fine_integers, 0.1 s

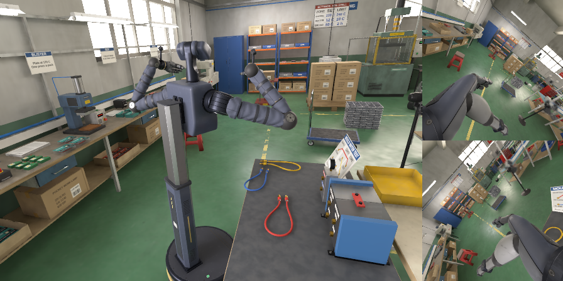R 415 -74 671, 23 95 -22, 94 -27 -19, 96, tips 15 -12 123, 23 106 124, 6 106 125, -10 40 66, -21 39 60. L 232 432 712, 86 -40 -31, -40 -91 4, 96, tips 15 12 123, 21 -106 124, 4 -106 125, -13 -107 122, -28 -104 102. Base. Camera -618 -1138 867, 52 77 -38, 81 -58 -6
41529,-7377,67086,-16363,-10480,-11203,9600,1504,-1229,12299,2321,10554,12429,609,10630,12534,-1019,3991,6614,-2112,3878,5999,23229,43250,71156,22982,-4472,16501,9600,1501,1196,12309,2111,-10563,12425,400,-10617,12531,-1256,-10692,12153,-2816,-10435,10223,0,0,0

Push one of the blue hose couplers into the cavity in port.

41097,-7365,67218,-16359,-10495,-11240,9600,1492,-1200,12307,2262,10562,12425,543,10631,12533,-1025,4002,6579,-2144,3899,6063,22774,43273,71231,22957,-4471,16546,9600,1499,1195,12309,2111,-10563,12425,400,-10616,12531,-1257,-10692,12153,-2816,-10435,10223,-62,0,-13
